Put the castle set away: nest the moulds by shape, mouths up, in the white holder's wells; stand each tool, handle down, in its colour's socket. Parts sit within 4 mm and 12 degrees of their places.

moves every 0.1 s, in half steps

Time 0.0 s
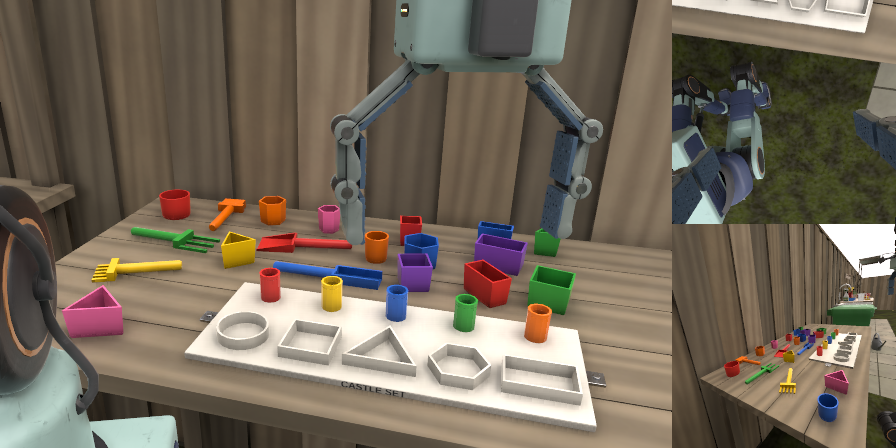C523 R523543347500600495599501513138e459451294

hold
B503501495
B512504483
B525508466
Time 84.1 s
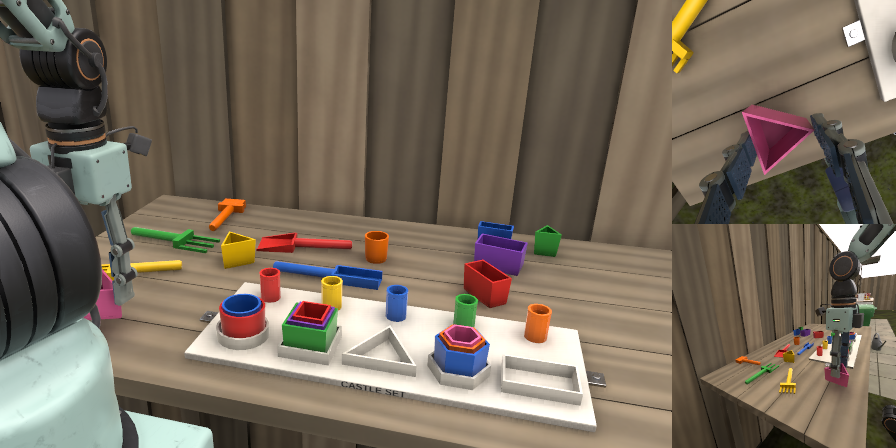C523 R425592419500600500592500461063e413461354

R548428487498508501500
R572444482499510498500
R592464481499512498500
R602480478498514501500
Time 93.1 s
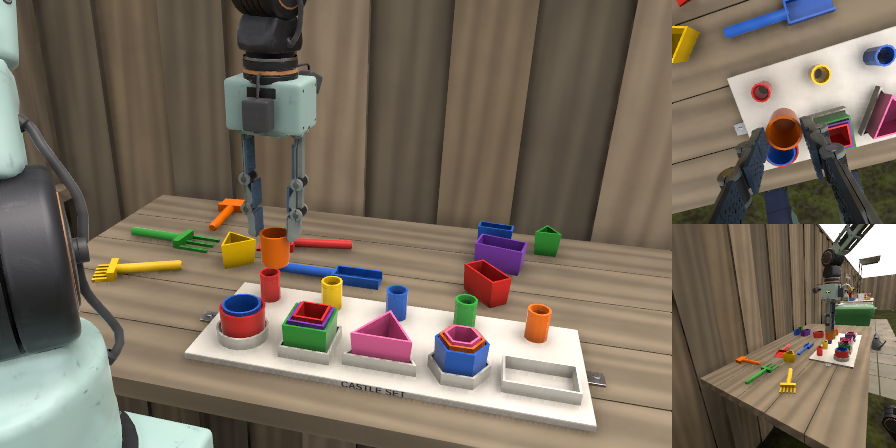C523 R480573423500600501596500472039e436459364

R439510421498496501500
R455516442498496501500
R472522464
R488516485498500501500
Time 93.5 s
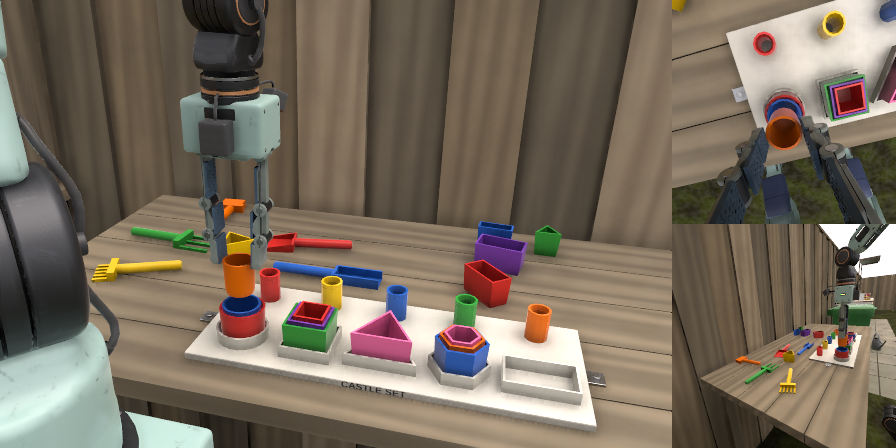C523 R471577412500600500597500474039e437454351

hold
hold
hold
R501514504
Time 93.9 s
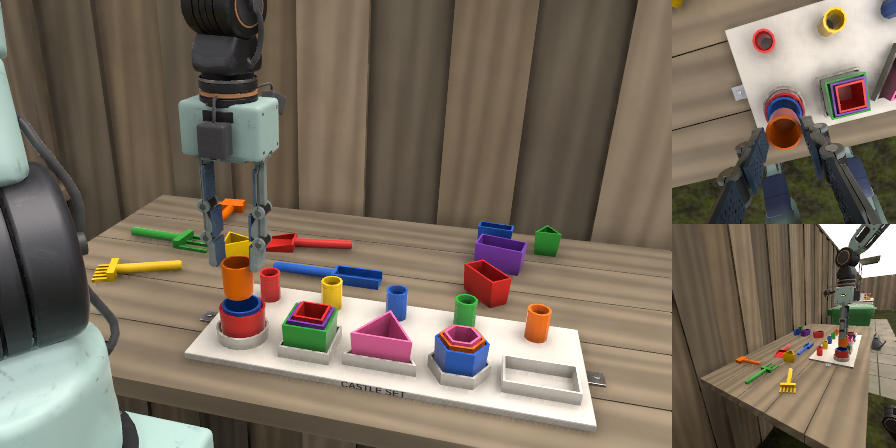C523 R471577412500600500597500474039e437454351

R504528507502500499500
R504536505
R501538502
R500538500e488514530
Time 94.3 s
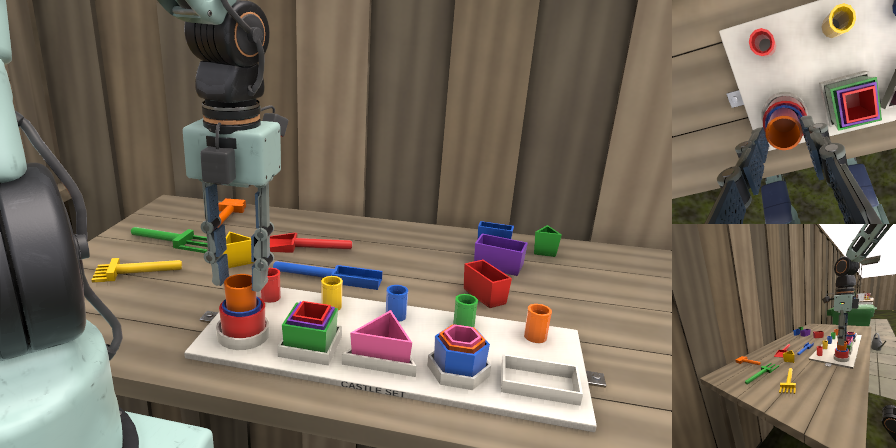C523 R472584413500600501597500474039e435456358

R500534500
R500526500
R500518500
R500510500
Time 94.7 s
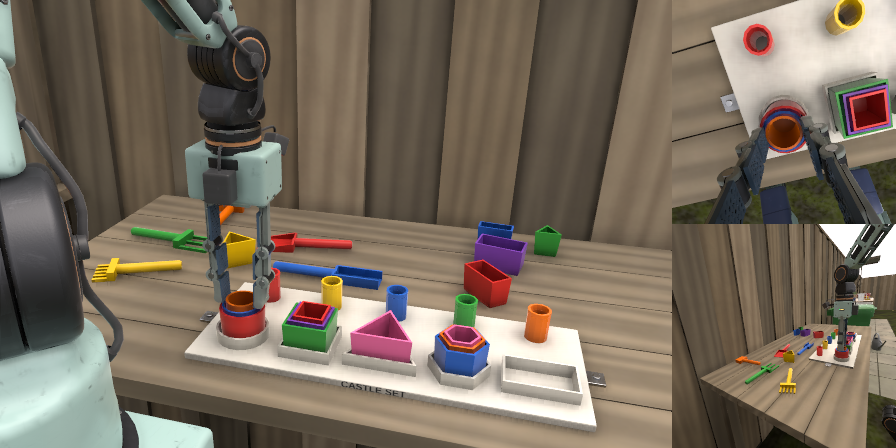C523 R472591413500600501597500474039e434459363

R500502500500500500510
R500500500500500500506
hold
hold
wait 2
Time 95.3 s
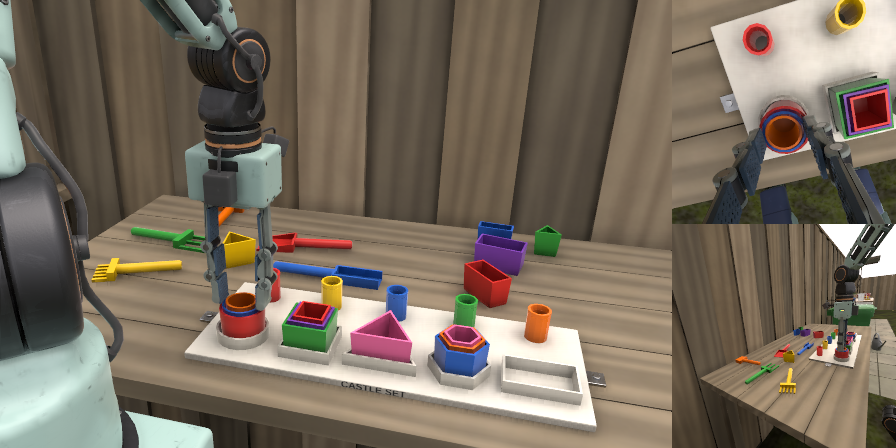C523 R472591413500600501597500474045e434459363

R501482502
R498464509500500500522
R494466531500498500500
R492478560500494500500
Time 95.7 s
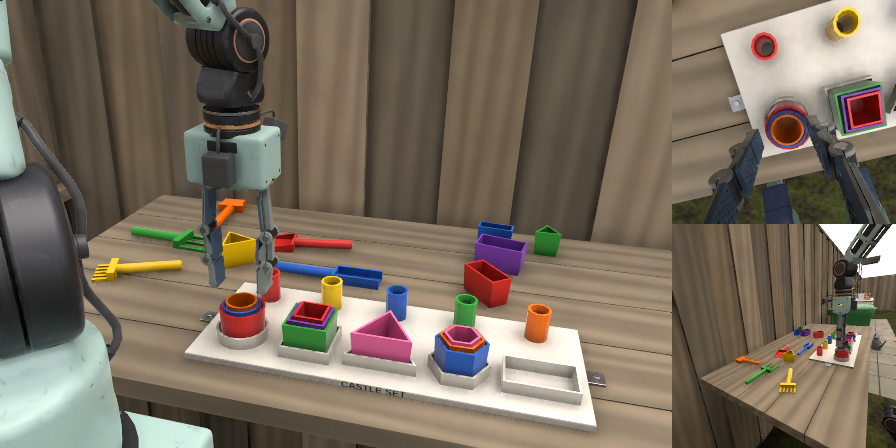C523 R471585416500600501597500474056e434458360

R489490588499492498500
R486496601500490500500
R482498609500486500500e484548569
R484500608500486500500e487550566
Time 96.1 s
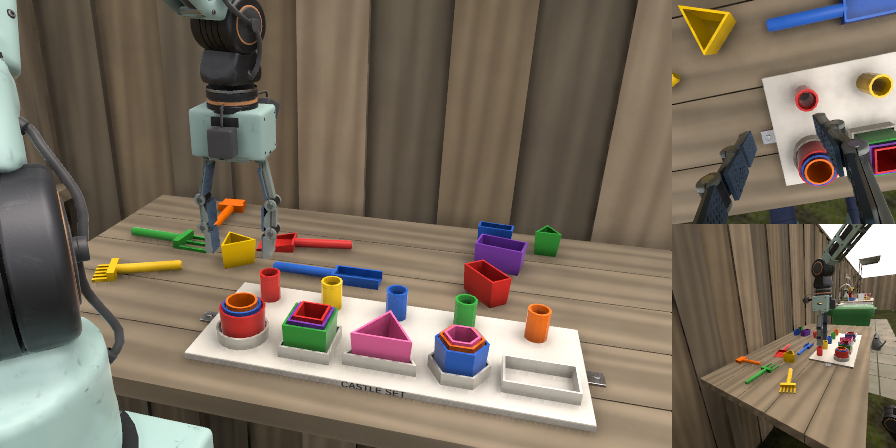C523 R468584437500600500598500482067e431466373

R482500609500488500500e495554566
R484502608502488501500e501556564
R485504604502488501500
R487510595502490499500
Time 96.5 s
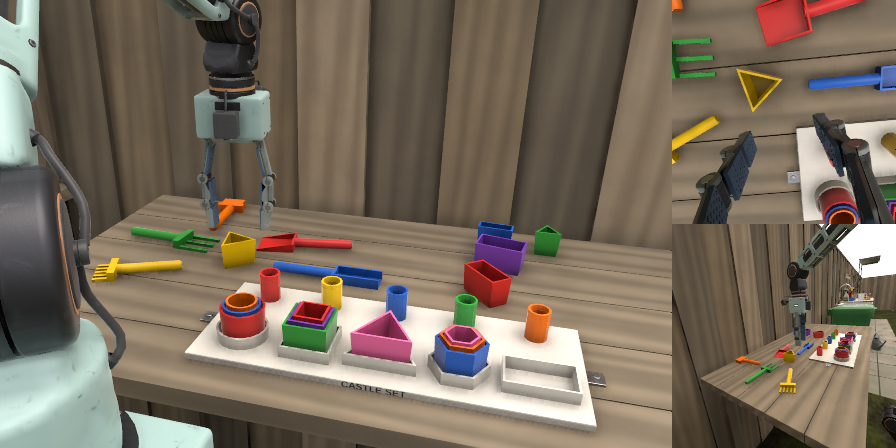C523 R465584460500600499600500492067e430478387

R490518571
R495522541
R497514519
hold
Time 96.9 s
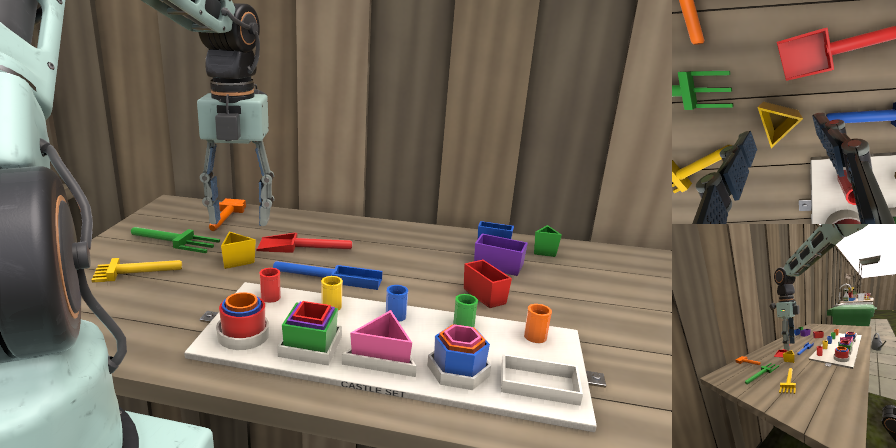C523 R463588470500600499600500494067e432487394

hold
R501500498
R499502498
R499512498500498500500
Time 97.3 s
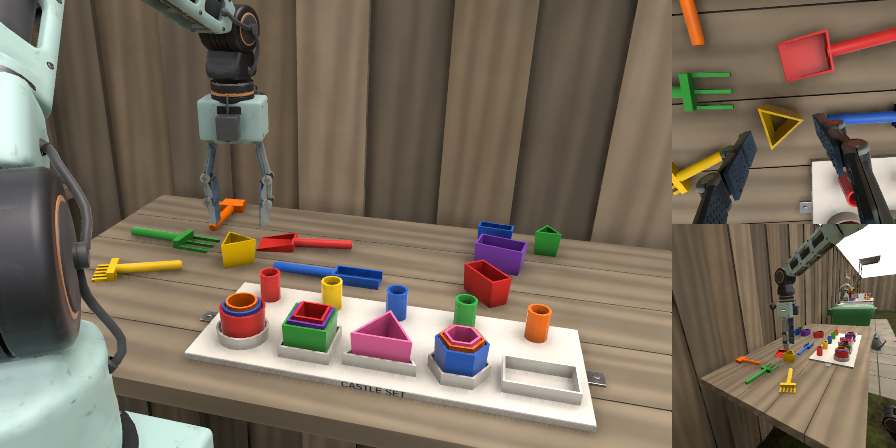C523 R463588470500600500600500494067e432486394

R499524496
R501532496
R501530498
R500524500
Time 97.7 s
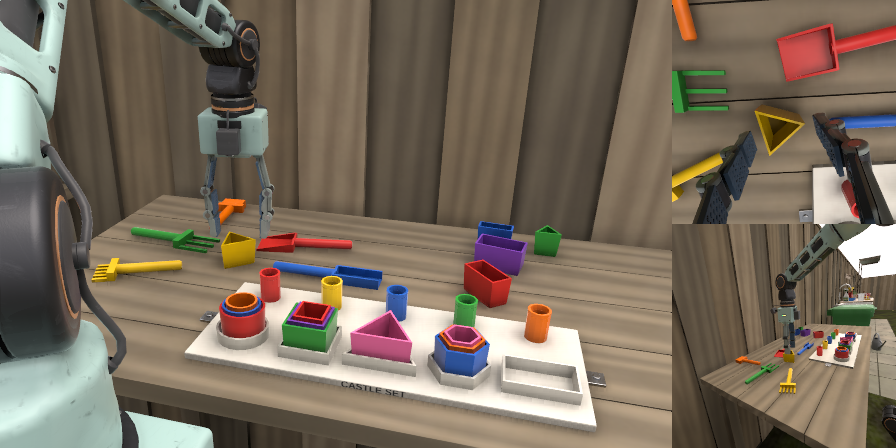C523 R463594469500600500600500494067e432488395

R501514502
R500506500
hold
hold
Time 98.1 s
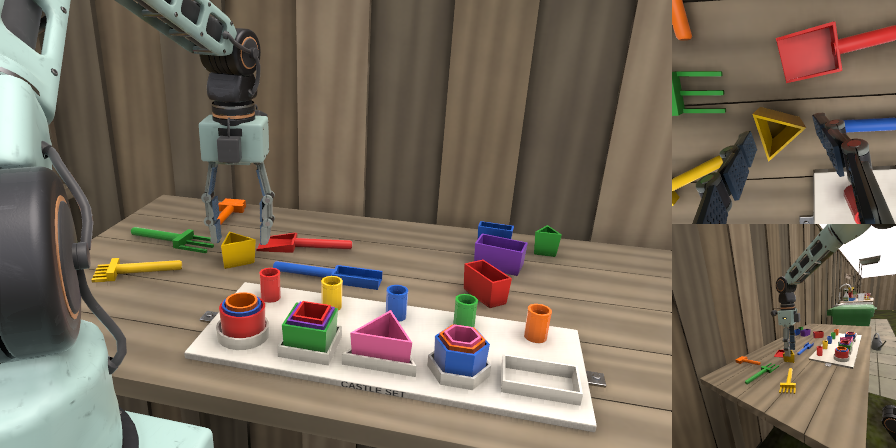C523 R463596469500600500600500494067e432489396

R500500500500500500479
hold
hold
hold
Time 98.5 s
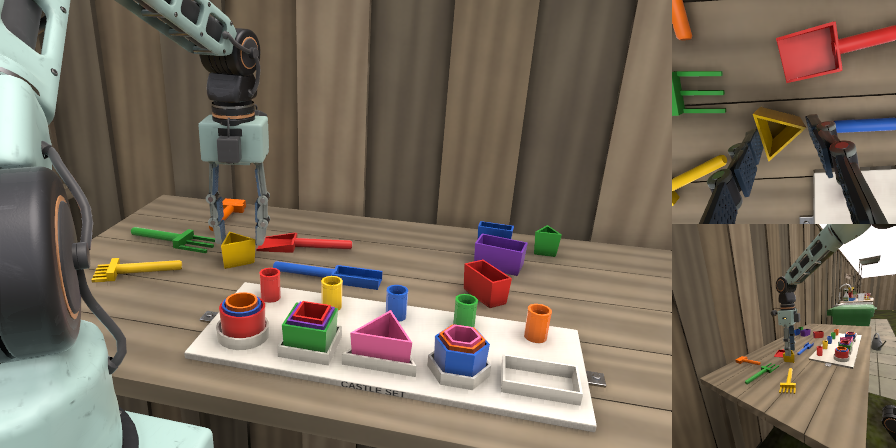C523 R463596469500600500600500494050e432489396

hold
hold
R500500500500500500495
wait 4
R500476500
R501452498
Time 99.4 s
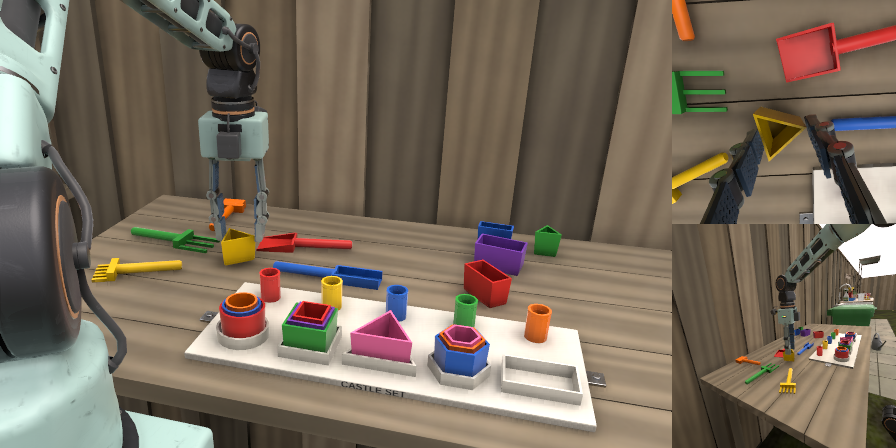C523 R463593469500600500600500494050e432488395

R508428490501504502500
R517418479500510500500e500460469
R534424456500518500500e500452461
R549442435500524500500e506450455
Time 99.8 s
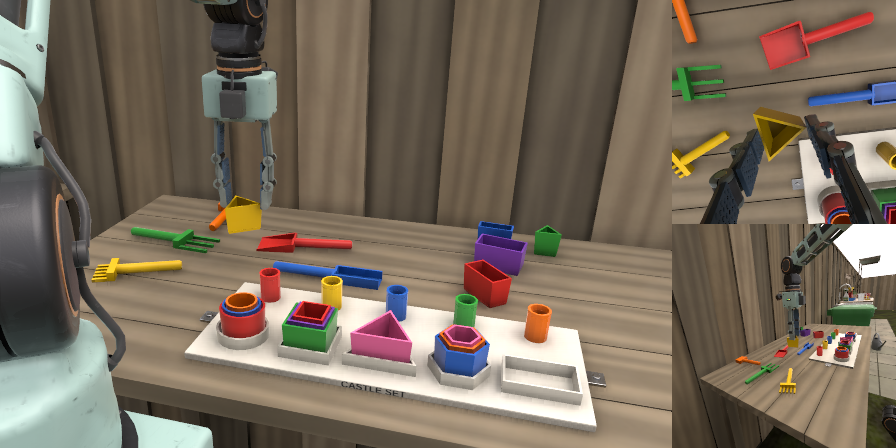C523 R468577462500600501599500485050e432479388

R563464421498528501500e513452455
R568482413498528501500e516458458
R569494411498528501500e517462462
R569498411498528501500
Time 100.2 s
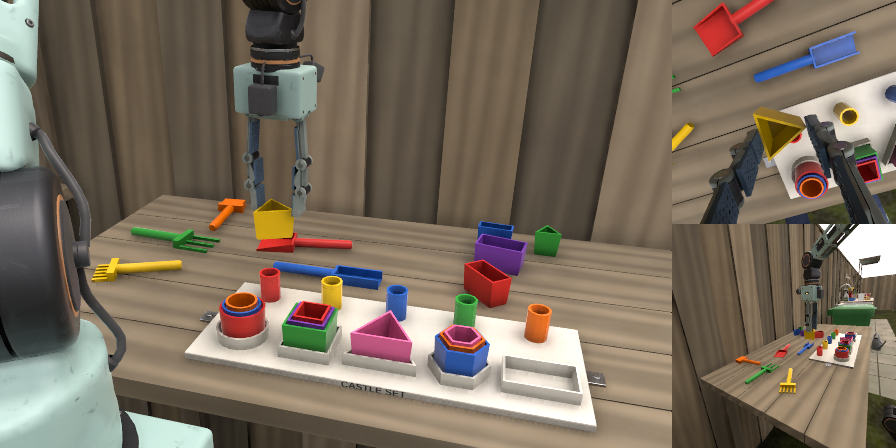C523 R483573444499600501593501464050e435469379

R569500411498528499500
R569502411498528499500
R568502413498526501500
R569500413498526501500e521482478
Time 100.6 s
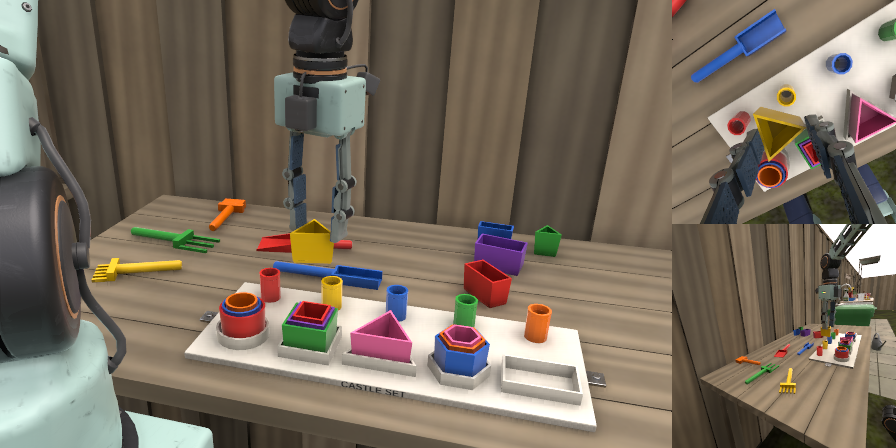C523 R498573425499600501584501446050e441463372

R571500410499528498500e521486478
R569502411499528498500e524488481
R564504416498522499500
R560508424498516501500
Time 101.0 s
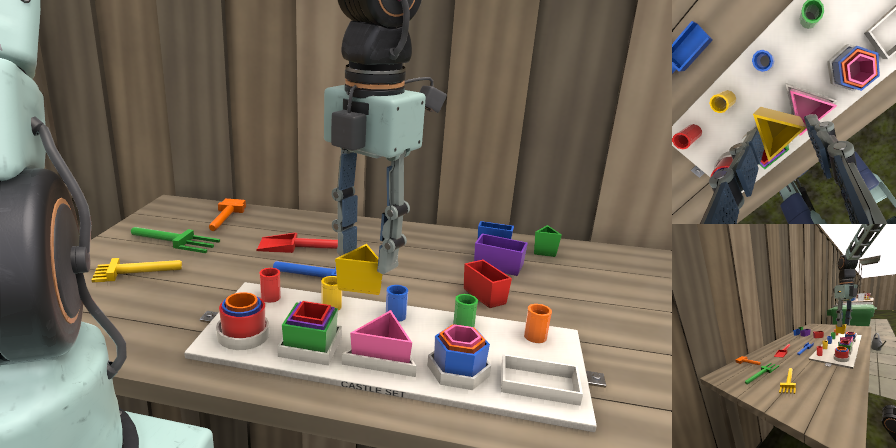C523 R513574406500600500573500431050e446460367

R545516444498510501500
R528522465
R511516487
R503506495499500498500
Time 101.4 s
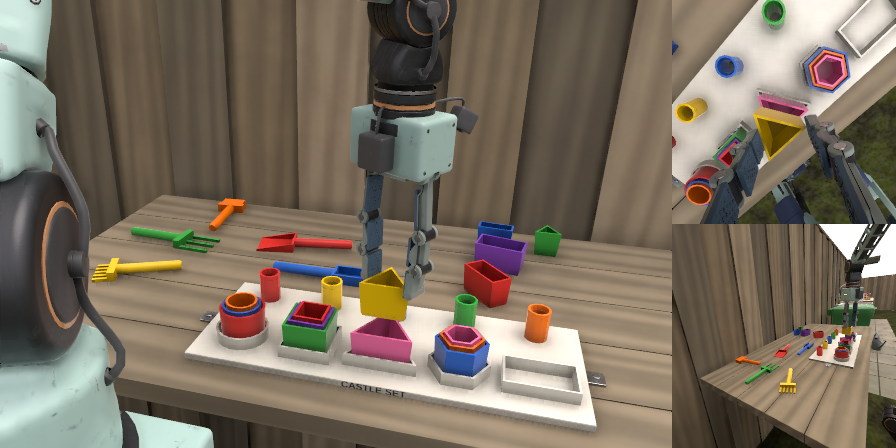C523 R518577399500600500571500429050e451460368

hold
hold
R498516501
R498532499502500499500
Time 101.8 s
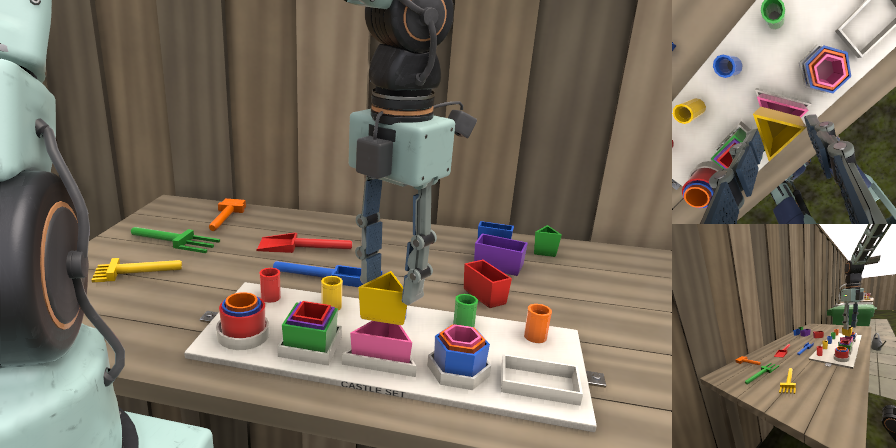C523 R518580399500600500571500429050e451460368

R499540498
R499540498
R500538500
R500536500
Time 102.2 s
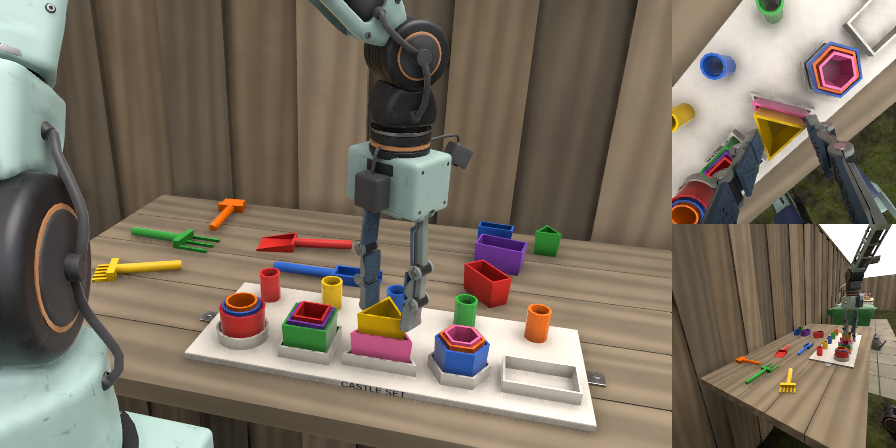C523 R518588399500600500570500429050e453463372

R500528500
R500520500
R500510500
R500502500500500500510
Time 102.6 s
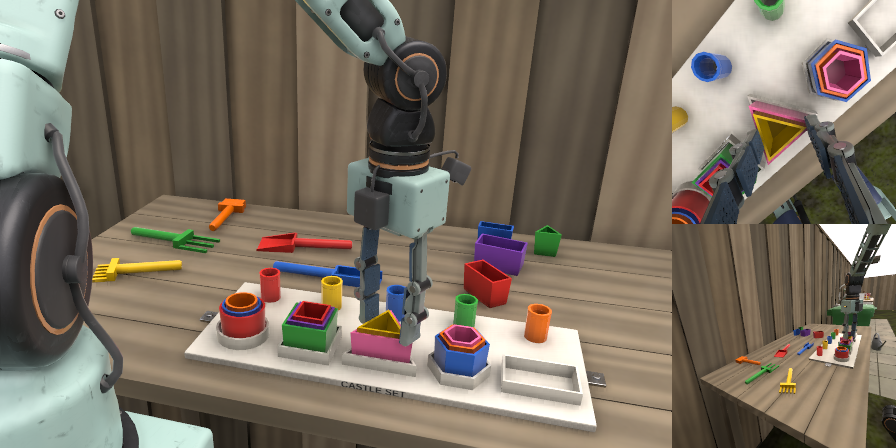C523 R518592399500600501571500429050e455465375

R500500500500500500506
hold
hold
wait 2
R500482500e491496496
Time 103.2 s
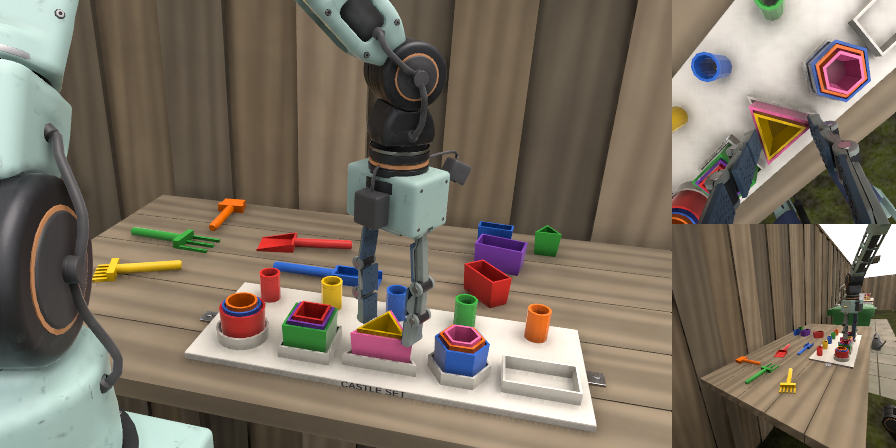C523 R518592399500600501571500429056e455465375

R504466505500500500536
R517466524500494500500
R535478544500488500500
R551488567500484500500
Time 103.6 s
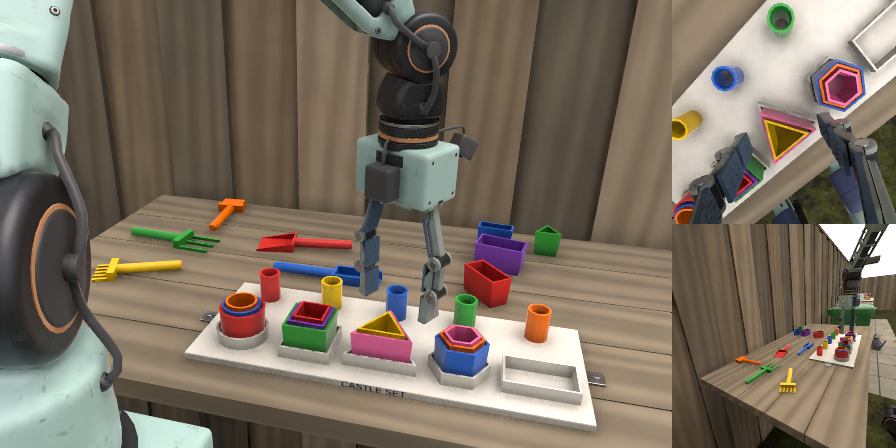C523 R522586404500600501574500432083e455465375

R559494579500480500500
R562498585500476500500e543554552
R565500586500476500500
R562504583500478500500
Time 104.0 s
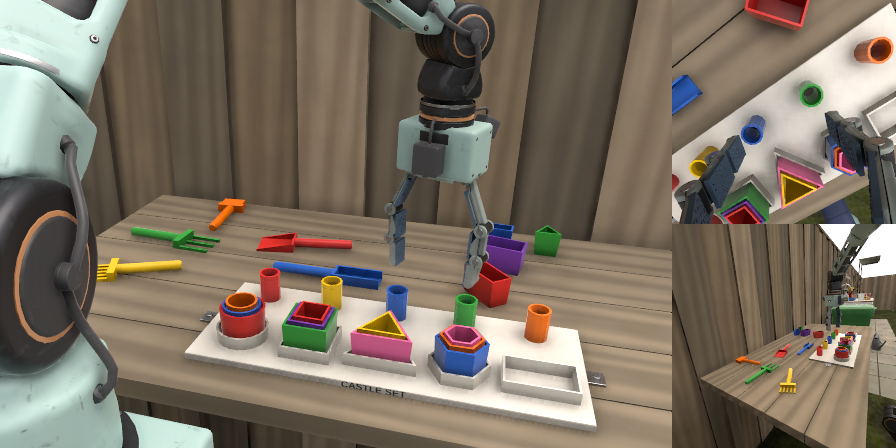C523 R535585422500600499584500445092e464476386

R557510573502482499500
R542518555504488499500
R524522533
R510514514501498498500
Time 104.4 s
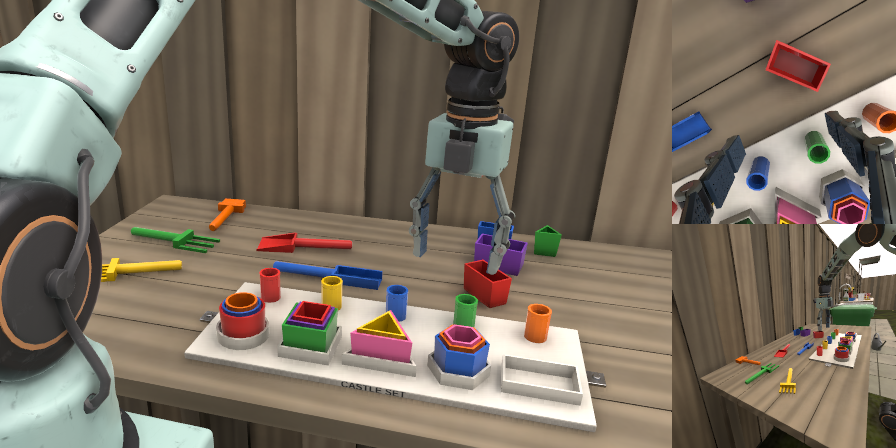C523 R544588433499600500588501453092e473486392

hold
hold
hold
R500500500 B501500500
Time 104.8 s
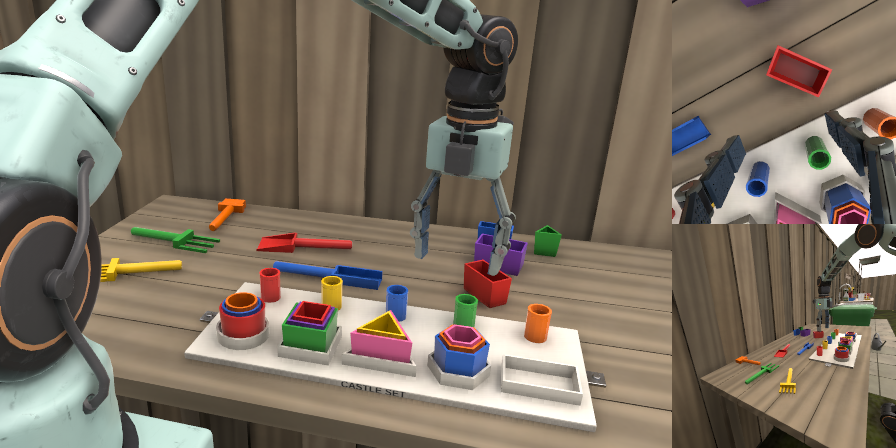C523 R544589434500600500589500454092e473487392

B508497500
B521492500
B535486500
B545482500
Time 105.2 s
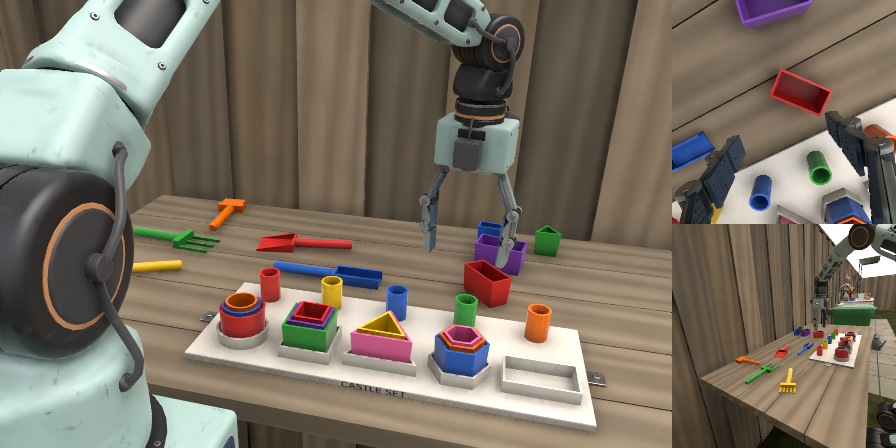C523 R549589441500600500589500454092e478486399

B552480500
B554479500
B551480501
B543483501
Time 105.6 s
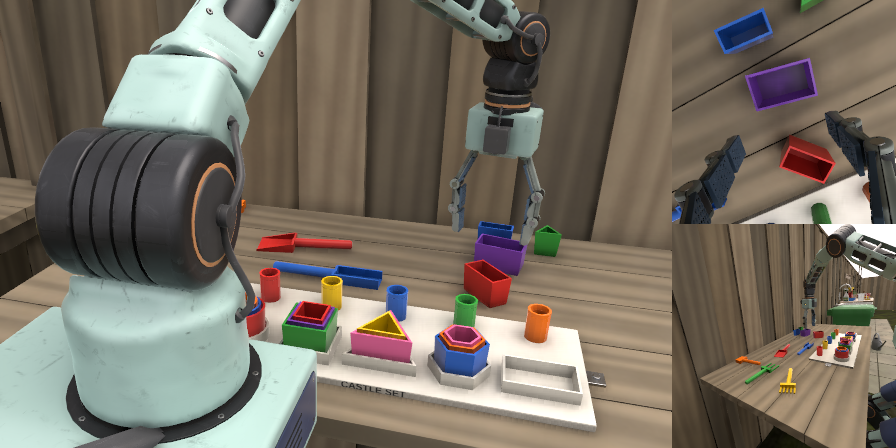C523 R564589461500600500589500454092e493487419

B532487500
B518493500
hold
hold
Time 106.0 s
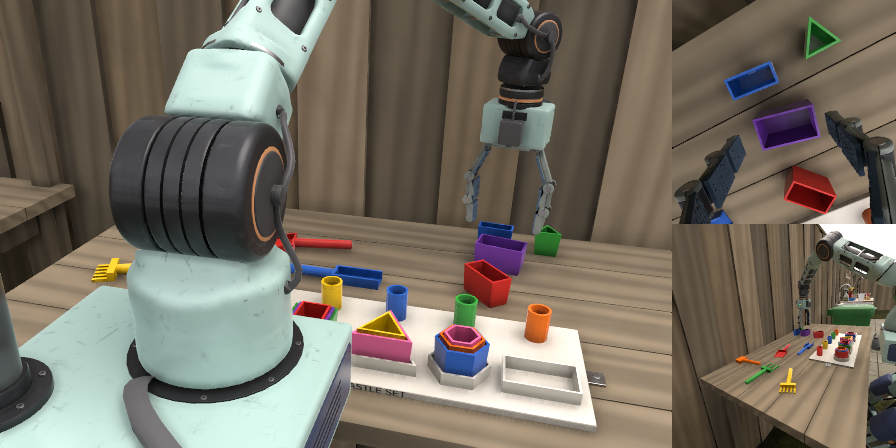C523 R570589469500600500589500454092e499487427

hold
hold
hold
hold
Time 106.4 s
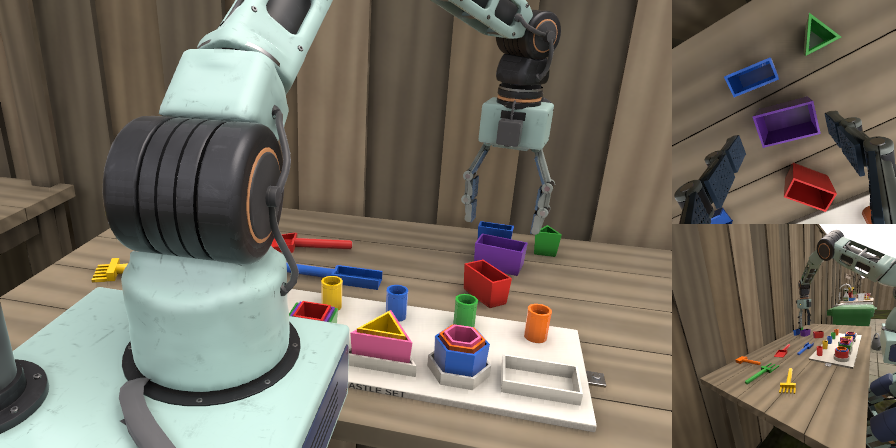C523 R569589468500600500589500454092e499487427

R501516498
R502534493
R503542495
R501536498
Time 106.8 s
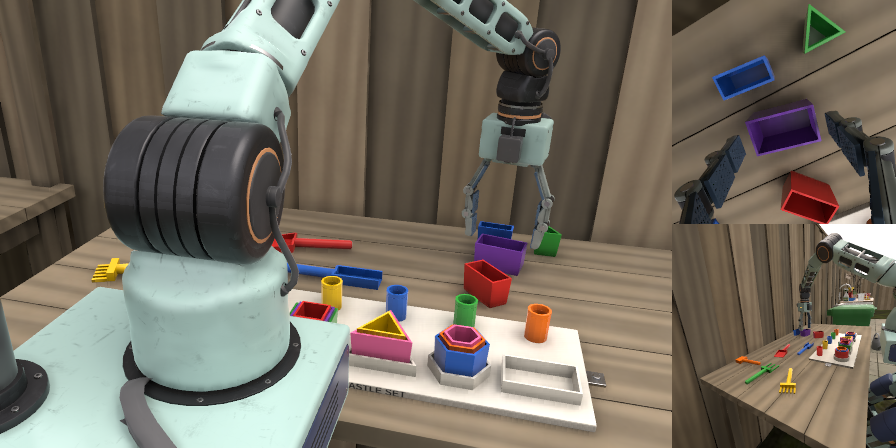C523 R570596467500600500589500454092e500489428

R500528500
R498520501
hold
R500502500
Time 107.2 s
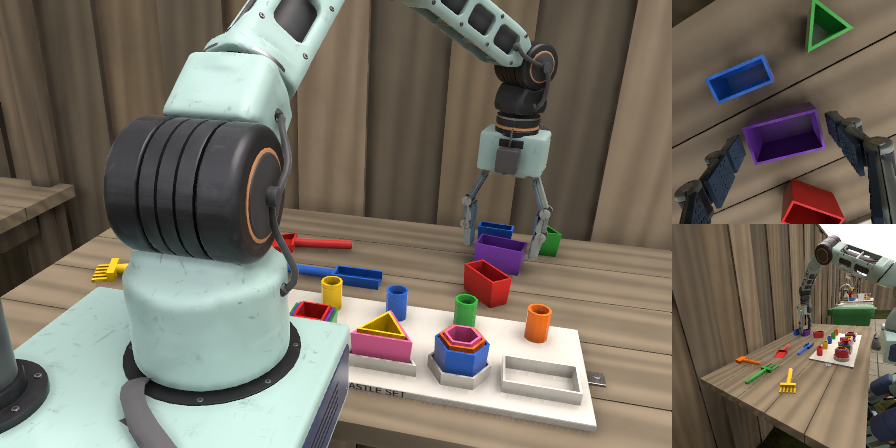C523 R570599467500600500589500454092e501490429

R500500500500500500480
hold
hold
hold
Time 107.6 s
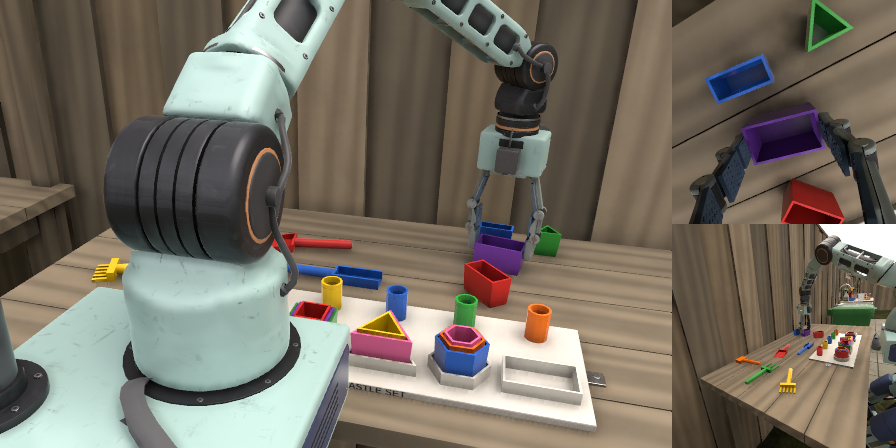C523 R570599467500600500589500454075e501491429

hold
R500500500500500500496
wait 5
R501500498
hold
hold
hold
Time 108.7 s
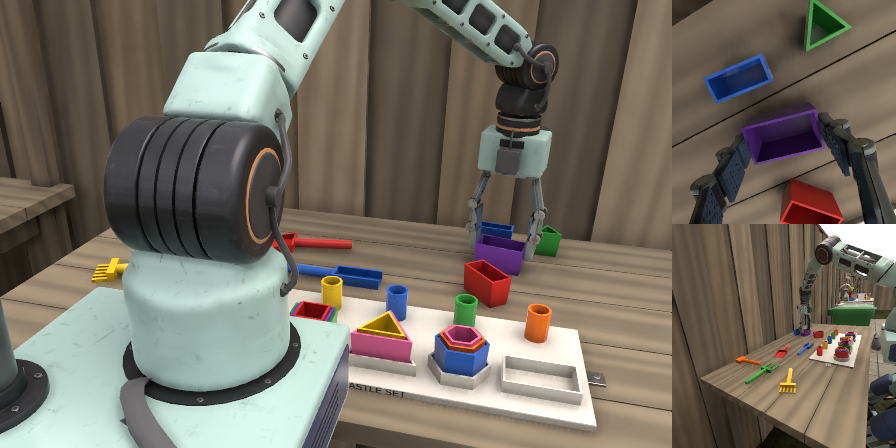C523 R570599467500600500589500454074e501490429

R500480500
R500458500
R498434492
R497424480500498500500
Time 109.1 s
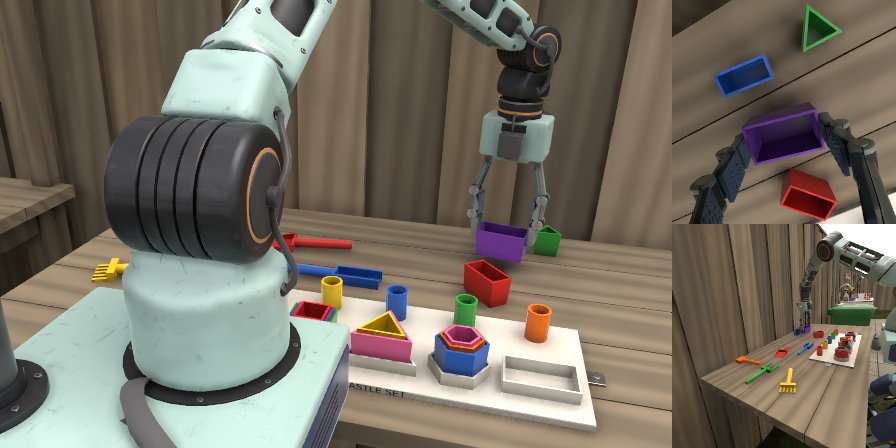C523 R570591467500600500589500454074e499486426

R495428460500494500500e480454470
R492444440501494502500
R489462420499494502500
R488474404498492501500
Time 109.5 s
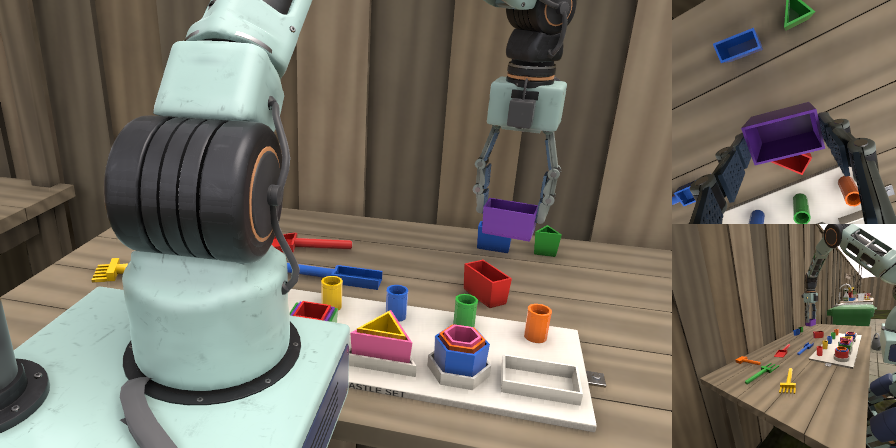C523 R568578454500600501591500458074e495475418

R487488398498490501500
R488496394498492501500
R488500394498492501500e491462451
R486500396500492500500e491466451
